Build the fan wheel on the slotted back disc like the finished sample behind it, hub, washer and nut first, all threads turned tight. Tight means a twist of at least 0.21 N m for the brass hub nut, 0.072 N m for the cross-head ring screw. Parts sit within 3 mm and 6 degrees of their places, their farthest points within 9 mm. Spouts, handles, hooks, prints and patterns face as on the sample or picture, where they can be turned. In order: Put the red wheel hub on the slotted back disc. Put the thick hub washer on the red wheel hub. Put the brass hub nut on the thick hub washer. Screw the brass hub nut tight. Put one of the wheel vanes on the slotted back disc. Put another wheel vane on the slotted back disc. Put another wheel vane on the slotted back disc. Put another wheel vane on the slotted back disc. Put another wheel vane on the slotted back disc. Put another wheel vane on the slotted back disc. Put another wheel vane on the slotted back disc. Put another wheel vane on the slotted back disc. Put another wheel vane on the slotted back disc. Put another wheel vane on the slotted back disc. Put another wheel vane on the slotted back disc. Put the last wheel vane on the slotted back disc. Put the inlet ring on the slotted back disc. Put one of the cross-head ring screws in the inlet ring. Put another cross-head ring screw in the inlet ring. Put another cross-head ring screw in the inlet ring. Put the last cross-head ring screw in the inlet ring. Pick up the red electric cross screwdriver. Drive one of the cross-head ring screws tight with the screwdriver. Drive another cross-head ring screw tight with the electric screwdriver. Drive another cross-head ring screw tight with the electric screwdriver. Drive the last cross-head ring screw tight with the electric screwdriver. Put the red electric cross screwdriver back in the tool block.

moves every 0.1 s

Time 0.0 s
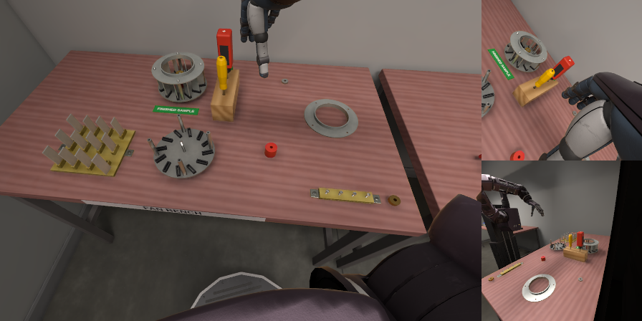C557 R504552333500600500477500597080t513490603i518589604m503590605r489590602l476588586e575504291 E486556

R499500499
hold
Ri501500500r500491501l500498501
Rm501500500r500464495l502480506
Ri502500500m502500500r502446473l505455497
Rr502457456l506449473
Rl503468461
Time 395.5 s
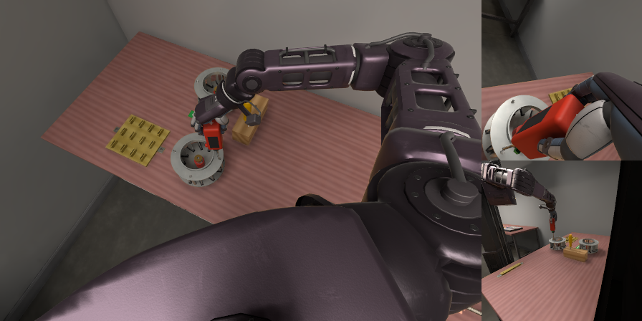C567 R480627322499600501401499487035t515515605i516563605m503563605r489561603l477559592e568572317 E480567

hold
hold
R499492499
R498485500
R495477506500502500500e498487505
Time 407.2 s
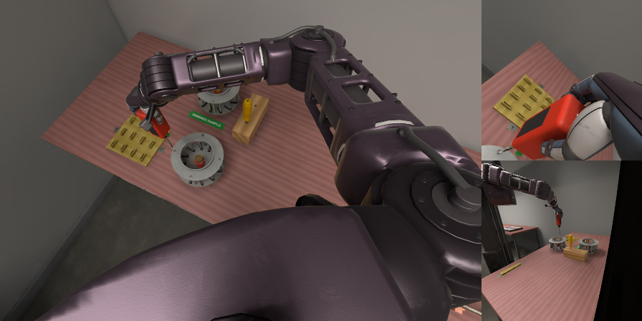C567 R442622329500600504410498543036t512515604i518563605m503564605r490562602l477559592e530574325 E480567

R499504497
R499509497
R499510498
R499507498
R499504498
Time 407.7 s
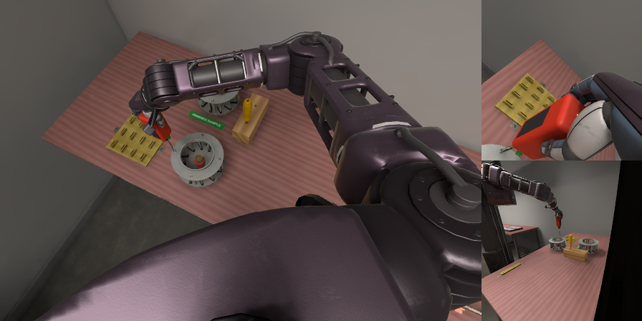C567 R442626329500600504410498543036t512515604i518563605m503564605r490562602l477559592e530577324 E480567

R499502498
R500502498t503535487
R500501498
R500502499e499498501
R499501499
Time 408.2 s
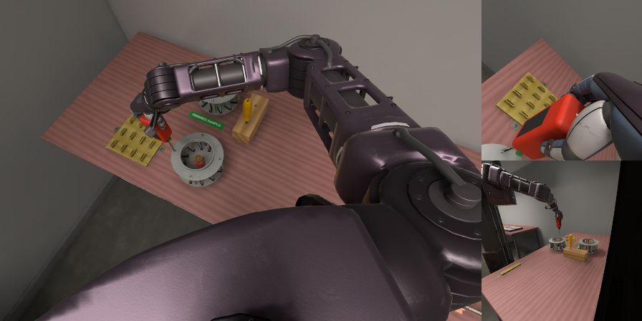C567 R442628329500600504410498543036t513514604i518563605m503564605r490562602l477559592e530577324 E480567

hold
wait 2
R500502498
R500504498
R500504498500501500500
R500505499
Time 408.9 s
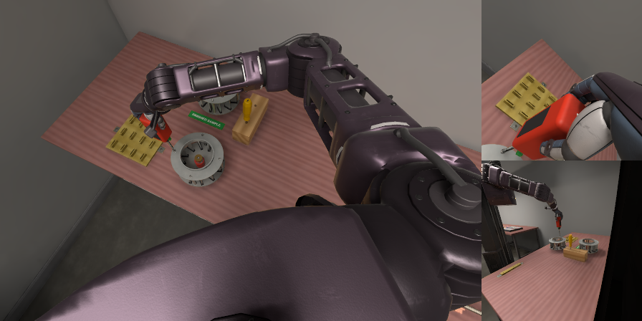C567 R441628329499600504410498543036t512514604i518562605m503563605r490562602l477559592e530577324 E480567

hold
hold
R499506499500501499500
hold
R499506500499501499500
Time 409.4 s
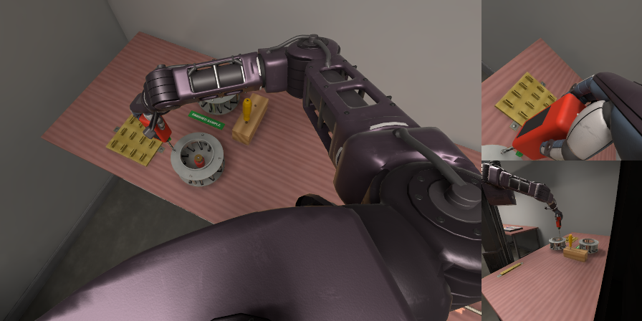C567 R441628329499600505410497544036t512514604i518562605m503563605r490562602l477559592e529577324 E480567

R500506500499501499500
hold
R501505499500501500500
R501505499500501500500
hold
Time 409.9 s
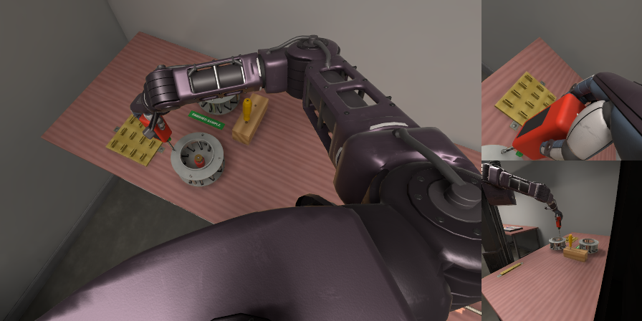C567 R441628329499600505411497545036t512514604i518562605m503563605r490562602l477559592e529578324 E480567

R499506501499501499500t504536487m500490497r501495499
hold
R499506499500501499500
R501505499500501500500
hold
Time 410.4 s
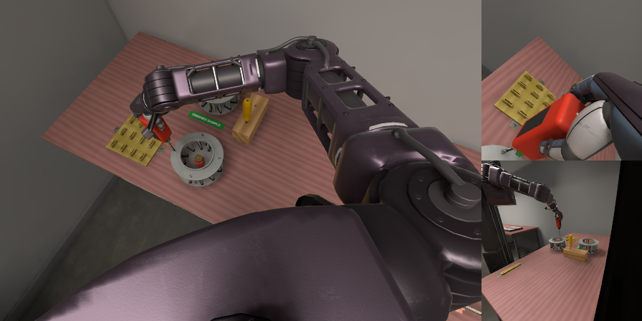C567 R441628329500600505411497546036t514514604i518562605m503563605r490561602l477559592e529578324 E480567

R502506501499502500500
hold
hold
R499506499500501499500
hold
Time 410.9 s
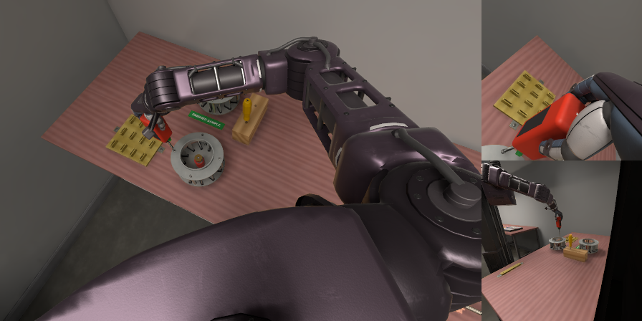C567 R441629329499600504412497548036t514514604i518562605m503563605r490561602l477559592e529578324 E480567

hold
R500506500500501499500
hold
Rt502536487i498480494
R501506501499501500500
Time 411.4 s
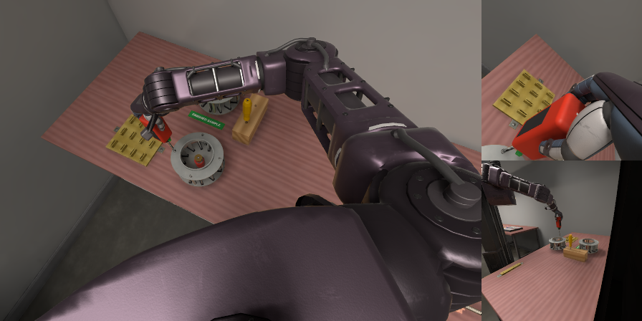C567 R441629329500600505413498549036t514514604i518563605m503563605r490561602l477559592e528579324 E480567

hold
hold
R499506499500501499500
R499506499500502499500
hold
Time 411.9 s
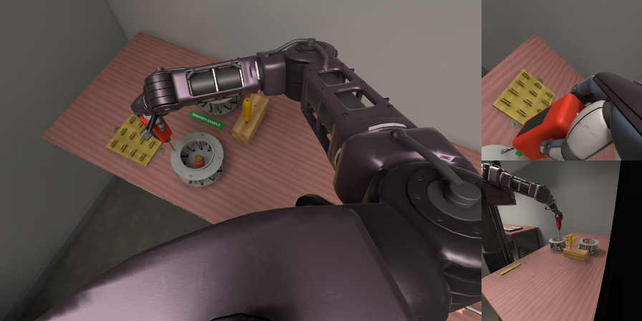C567 R441629329500600504414498550036t514514604i516563605m503563605r490561602l477559592e528579323 E480567

Rt501536487i500480495
hold
R501506499500501500500
hold
hold
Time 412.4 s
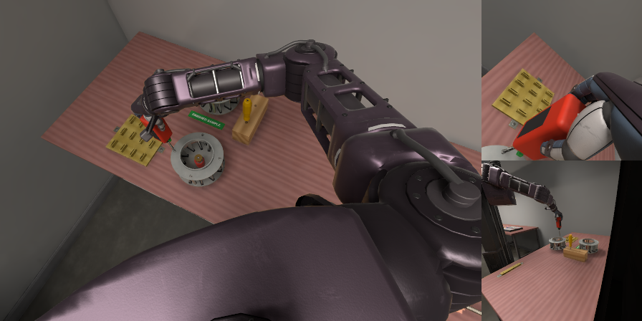C567 R441629329499600504414497551036t511515604i516563605m503564605r490562602l477559592e528579323 E480567

R500506501499502499500
R500506502
hold
Rt510535488i500481495r502493499
R500499500500500500500
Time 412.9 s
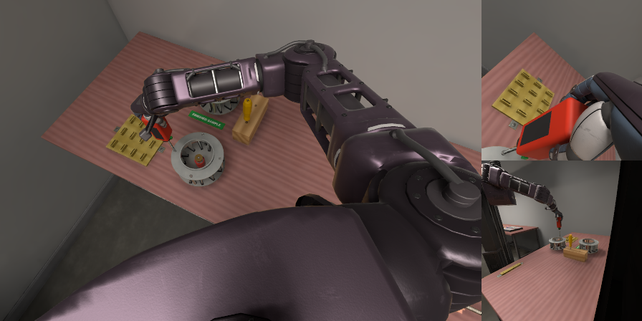C567 R441629329499600504414497551035t501515603i517560605m504565605r491566602l477559592e528579323 E480567

Rt519536488i499484495r501492498
Rt522536488i499485496m499488497r500492498
Rt524537488i499486496
Rt525537487r499493499
Rt525537487
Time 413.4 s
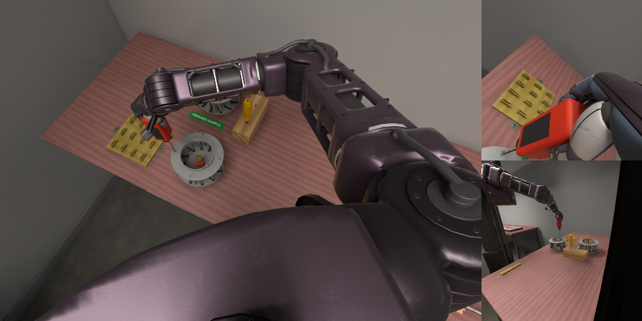C567 R441629329499600504413497550035t503514603i518560605m505565605r491566602l477559592e529579323 E480567

R499500498500496499500
R498501497500476498500t516537486i498481494r500494499
R499501498500461498500t510535487i498479494
R499499499500465499500
R500499499500478500500t502533488i500477494r500497500
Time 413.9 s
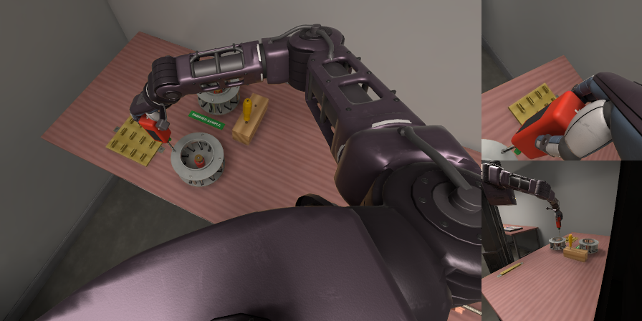C567 R441629329500600504401499514035t519516604i516564605m503564605r490561601l477559592e530573325 E480567

R500498497501487500500
R500498498501490500500
R500498499500491500500e497493502
R499497498500492500500t502534487r501496499
R499496498500493500500
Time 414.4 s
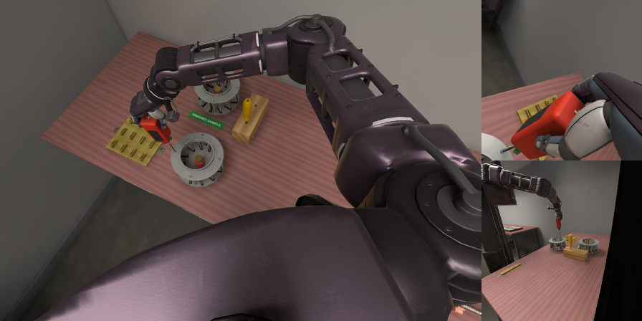C567 R441629328500600504400500494035t520516604i516564605m503563605r490560602l477559592e529570326 E480567

R498495498500494500500t499534488r501497500
R499494499500496500500
R500494498t497534488r501497500
hold
Rt495534488r501496499
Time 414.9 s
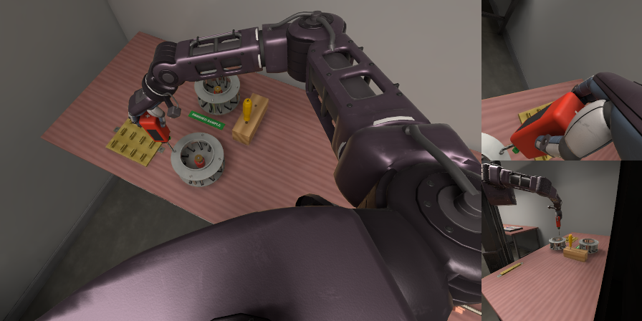C567 R441627328499600504401500488035t519516604i515564605m503563605r490560602l477559592e529569326 E480567

hold
R500499499500499500500
Rt496535487i502478494
hold
hold
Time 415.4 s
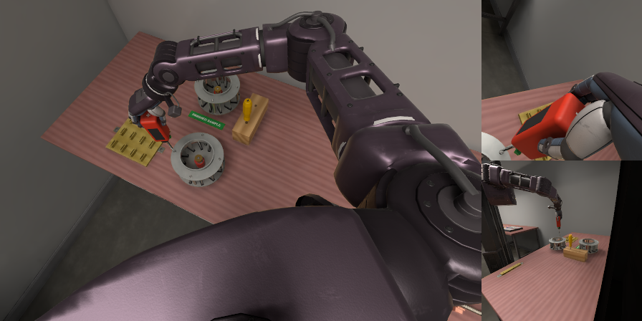C567 R441627328499600504401500487036t515515605i518563605m503564605r490561602l477559592e529569326 E480567

R499494498
R499488498
R503480494500502500500
R508476488500505500500
R512480481500509500500
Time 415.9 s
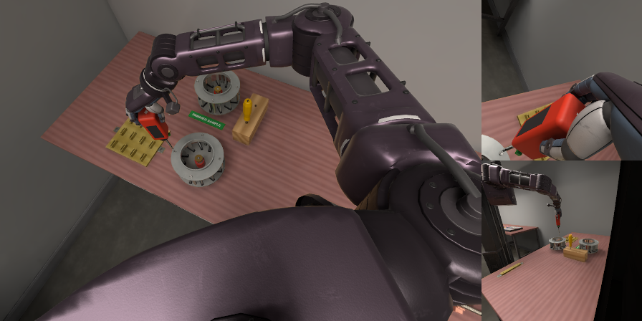C567 R443621327499600504401500490036t513515605i518563605m503564605r490562602l477559592e531566327 E480567

R515489477500514500500
R516498475500518500500
R517502474500519501500
R517504475499519501500
R517504476499519501500e511516495
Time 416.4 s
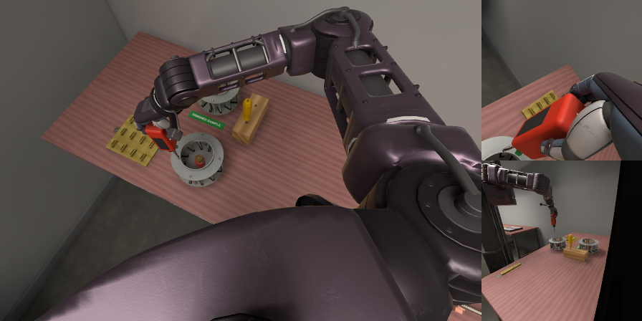C567 R451620316499600504401499517036t513515605i518563605m503564605r490562602l477559592e539569326 E480567

R517504477499518501500e506516494
R516504476500518501500e505515495
R511503480500514500500e502514496
R507501485500510500500
R503500492500505500500
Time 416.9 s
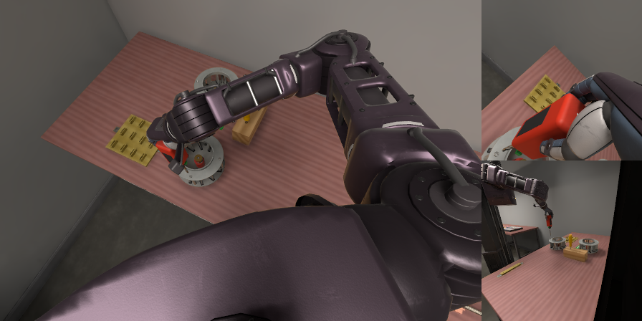C567 R457622307499600503409497541036t513515605i518563605m503564605r490562602l477559592e541576324 E480567

hold
hold
hold
R500504499
R500510499
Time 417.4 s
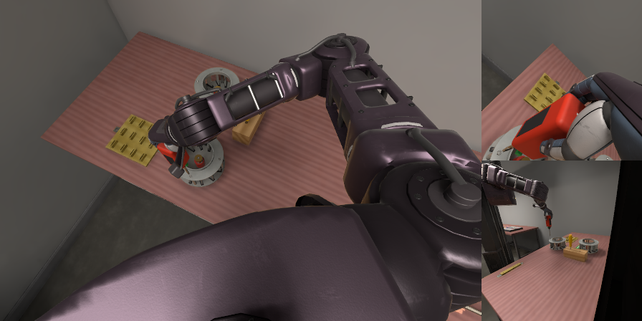C567 R458622306499600503410497543036t513515604i518563605m503564605r490562602l477559592e541577324 E480567

R500511499
R500508499
R499504499
R499503498
R499502498
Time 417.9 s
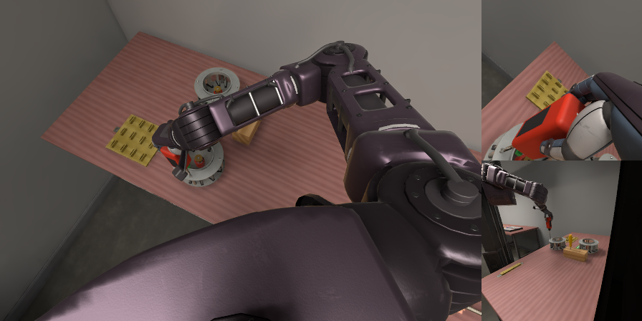C567 R458627306499600503410497543036t513515604i518563605m503564605r490562602l477559592e542580322 E480567

R499502498
R499502499
R499502498
hold
hold
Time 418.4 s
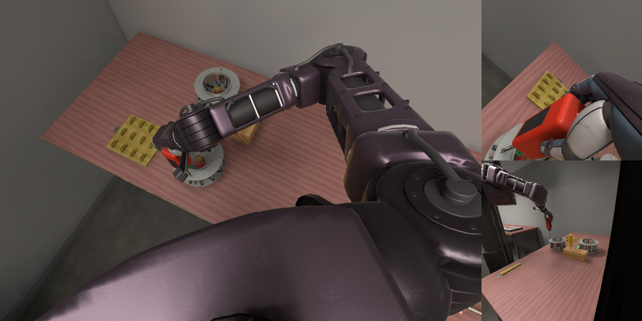C567 R458628306499600503410497543036t513515604i518563605m503564605r490562602l477559592e542580322 E480567

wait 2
R499502499
R500504499500501500500
R500504499
R499504501499501499500
R499505501499501499500
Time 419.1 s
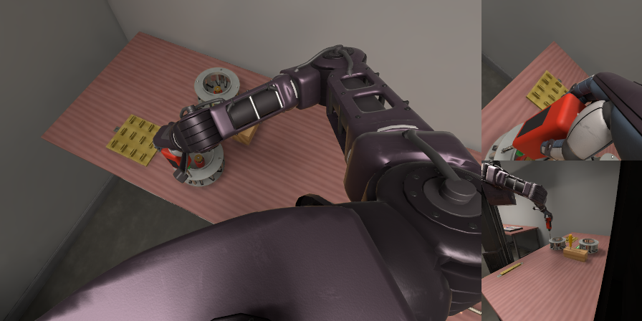C567 R458628307498600503410497544036t512515604i518563605m503564605r490562602l477559592e542581322 E480567

hold
R499505499500501499500
hold
R499504499500501499500
hold
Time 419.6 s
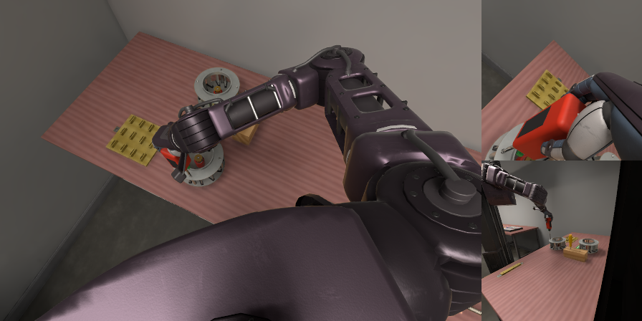C567 R457628306499600504410497544036t512515604i518563605m503564605r490562602l477559592e541581322 E480567

R501505501499502500500
hold
hold
R499505499500501499500
hold
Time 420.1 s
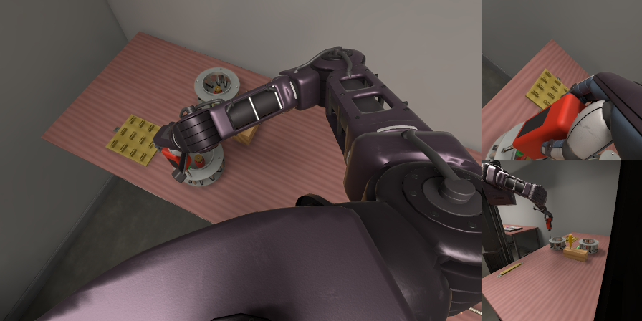C567 R458628307498600503411497546036t512515604i518563605m503564605r490562602l477559592e541582322 E480567

R499505499500501499500
Rt503535487i498479494r502494499
R500505500
R499505501499501499500
R499505501499502499500
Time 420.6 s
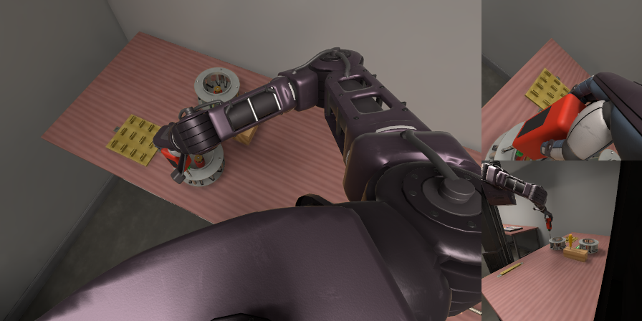C567 R457629307499600503412497547036t512514604i516563605m503564605r490562602l477559592e541582322 E480567

hold
R501505499500501500500
R501505499500501500500
hold
hold
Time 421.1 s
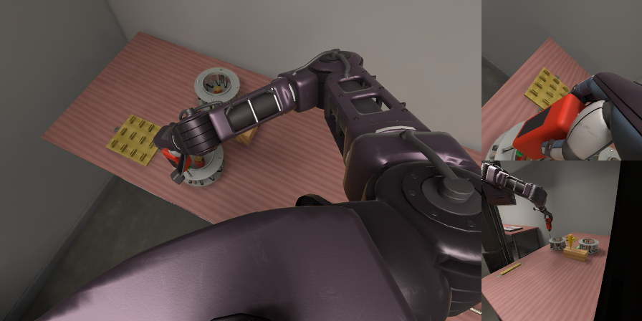C567 R458629307498600503412497548036t512514604i516563605m503564605r490562602l477559592e541582322 E480567

R499505500500501499500
hold
R499505501499502499500
hold
hold
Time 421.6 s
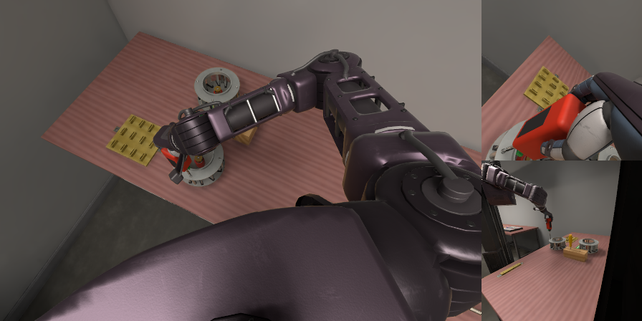C567 R457629307499600503413497550036t512514604i516563605m503564605r490562602l477559592e541583322 E480567

R501505499500501500500
hold
hold
R499505499500501499500
hold
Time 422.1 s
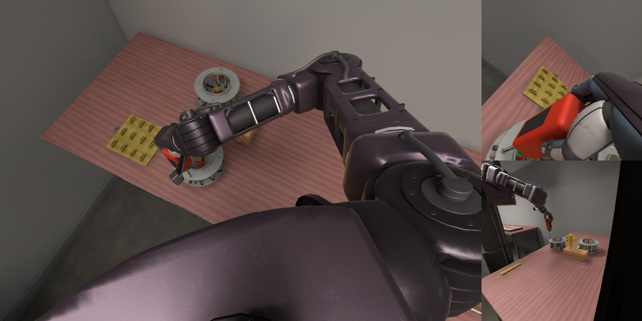C567 R458629307498600504414497550036t512514604i516563605m503564605r490562602l477559592e541583321 E480567

R499505500t504535487i500480494m501490498r501494499
R499505501499501499500
hold
R501505500500502500500
R501505499
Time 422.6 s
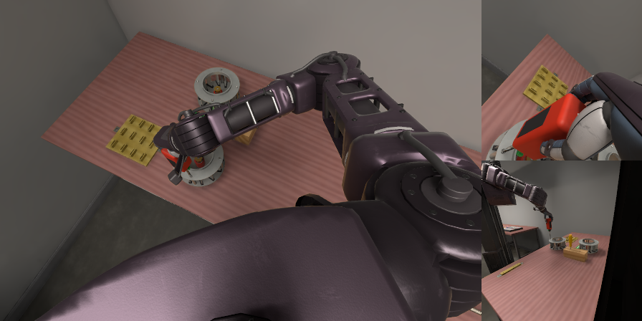C567 R457629307498600503414497551036t511514604i516562605m504564605r490563602l477559592e541584321 E480567

hold
R500505501499502499500
R499499500500500500500t510536488i500482496r500493499
hold
Rt516537487i499484496m498489497r500493498
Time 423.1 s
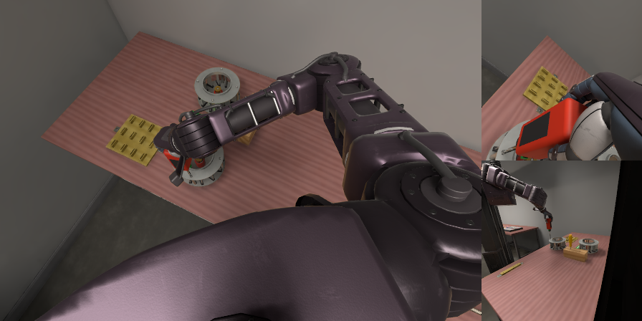C567 R458629306498600504414496550035t501514603i518559605m505564605r490565603l477559592e541584321 E480567

Rt520537487
Rt522538487r501493498
Rt522538487m498488497r501494499
hold
R498500499500499499500t514537486i499481495m499489497
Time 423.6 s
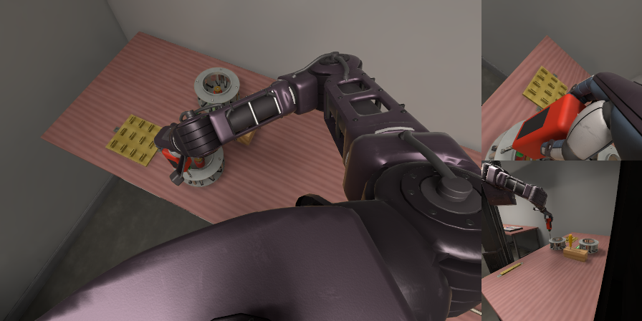C567 R458629306498600504414496551036t513514604i517563605m503564605r490562602l477559592e541583321 E480567

R497500497501494499500
R499500498501490500500t506536486i499479494r501496499
R500499500500488500500
R500498500500489500500t501535487
R498498499500490499500
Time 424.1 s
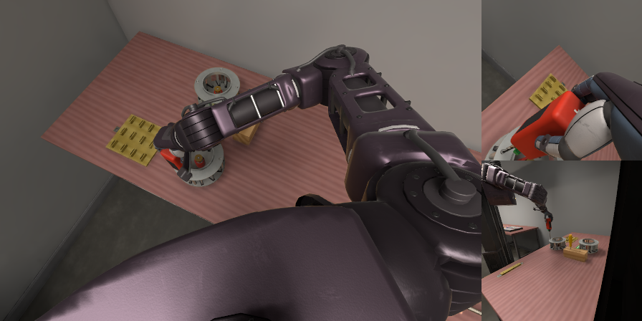C567 R458629306498600504407497536035t520516604i516564606m503563605r490559601l477559592e543580322 E480567

R499497497501490500500t499534487i501477493r501498500
R499497497501490500500
R500497497501491500500t497534487r501498500
R499497499500492499500
R498496499500494499500t496534487r501497499
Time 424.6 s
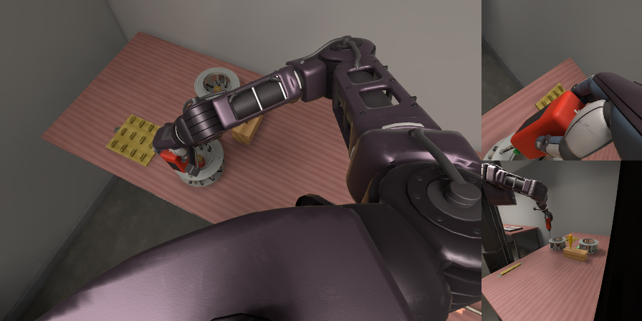C567 R458628306498600504402497521035t519516604i517564605m502563605r489559602l477559592e544577323 E480567

R498495499
R499496498500498500500
Rt497534487m501490497
hold
Rt497534487
